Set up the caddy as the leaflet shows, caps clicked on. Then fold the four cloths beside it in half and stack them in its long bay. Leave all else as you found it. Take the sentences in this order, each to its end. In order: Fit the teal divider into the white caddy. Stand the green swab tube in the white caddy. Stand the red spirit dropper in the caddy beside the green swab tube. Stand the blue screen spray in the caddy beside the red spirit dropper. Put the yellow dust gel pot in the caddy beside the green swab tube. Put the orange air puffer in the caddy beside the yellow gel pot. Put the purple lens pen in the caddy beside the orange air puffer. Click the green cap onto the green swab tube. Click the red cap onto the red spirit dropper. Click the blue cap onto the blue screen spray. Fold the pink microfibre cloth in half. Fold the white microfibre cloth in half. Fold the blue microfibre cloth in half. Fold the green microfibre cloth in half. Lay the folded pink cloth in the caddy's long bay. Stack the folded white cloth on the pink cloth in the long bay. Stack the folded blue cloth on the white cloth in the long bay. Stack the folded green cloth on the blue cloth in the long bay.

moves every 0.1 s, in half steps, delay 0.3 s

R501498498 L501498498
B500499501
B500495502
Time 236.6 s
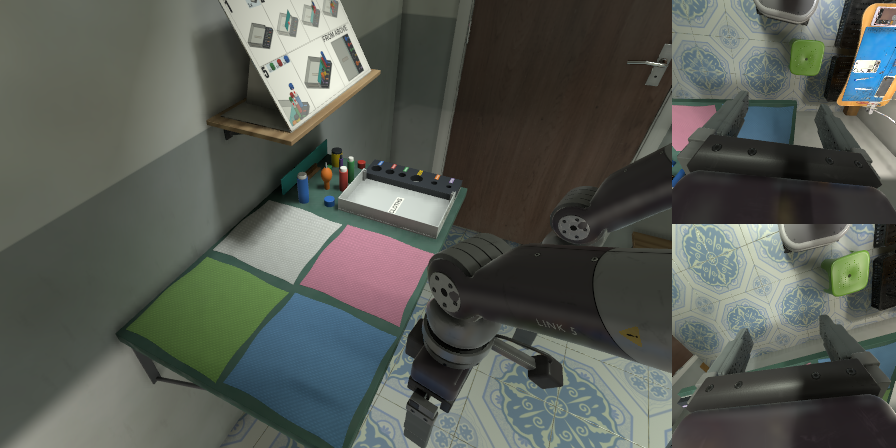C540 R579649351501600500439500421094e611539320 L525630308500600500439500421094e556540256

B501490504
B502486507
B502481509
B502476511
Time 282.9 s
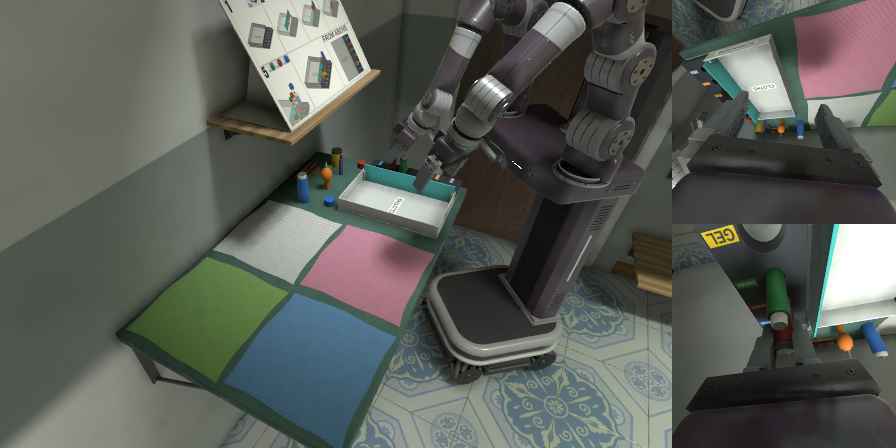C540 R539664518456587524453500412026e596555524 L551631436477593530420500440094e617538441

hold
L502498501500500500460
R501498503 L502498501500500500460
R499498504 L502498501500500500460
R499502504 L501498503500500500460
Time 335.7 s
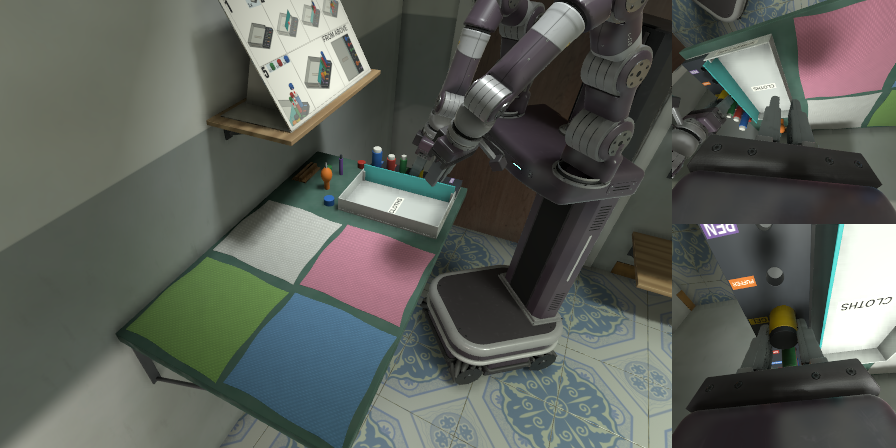C540 R558670507475596512456500410036e596552519 L551631436478593530420500440015e617538441

R502506501
R502504501
R502506501
R502498501
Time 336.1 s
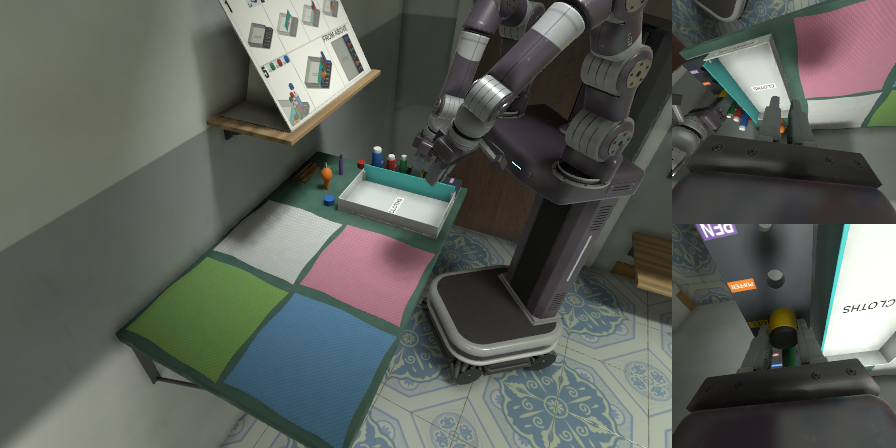C540 R558672507475596513456500410036e596553519 L551631436478593530420500440015e617538441

hold
hold
hold
hold
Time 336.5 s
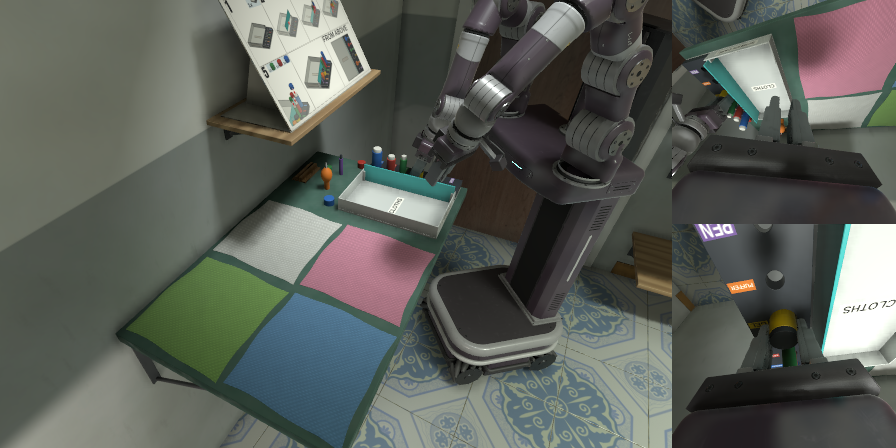C540 R558672507475596512456500410036e596554519 L551631436478593530420500440015e616538441

hold
R499500502500500500518
hold
R502498501
hold
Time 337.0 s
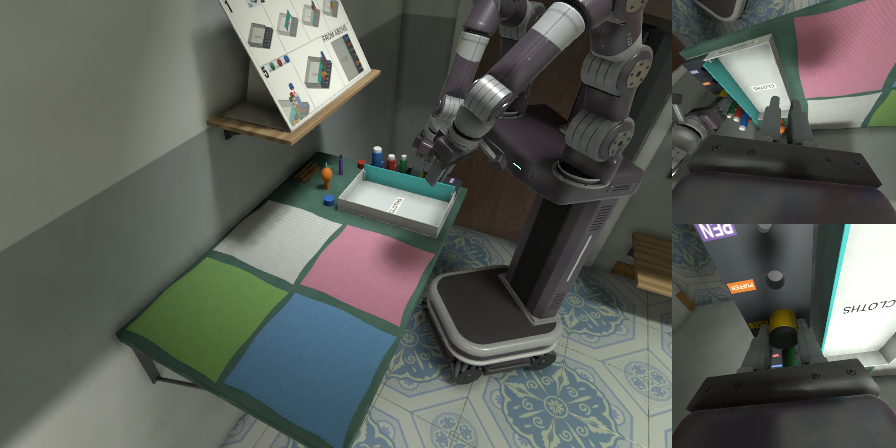C540 R558672507475596512456500410044e596554519 L551631436478593530420500440015e617538441

hold
hold
hold
hold
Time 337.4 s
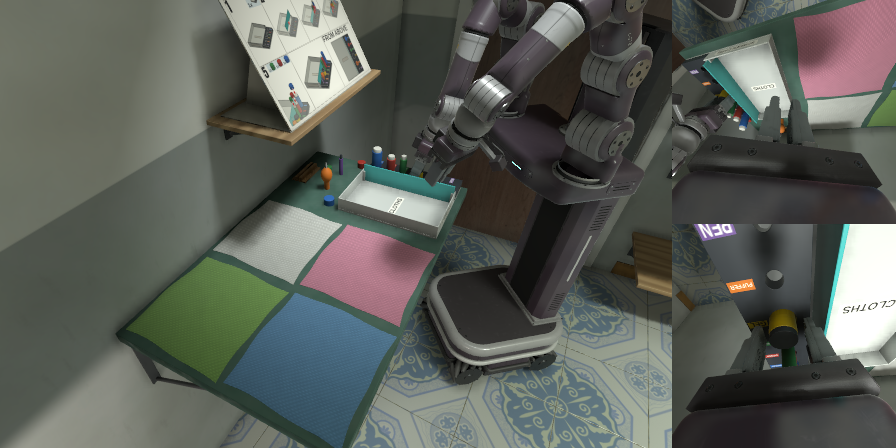C540 R558672507475596513456500410054e596554519 L551631436478593530420500440015e617538441

R501500503
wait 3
R504486499
R508470496
R510458495
R507450492
